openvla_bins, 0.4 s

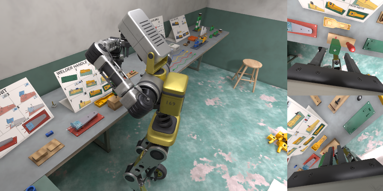R -128 -285 1329, -6 80 59, 93 -18 34, 15. L -184 -143 1210, -7 80 60, 61 -44 66, 62. Base. Camera 883, 6 -80 -59

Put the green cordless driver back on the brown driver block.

done
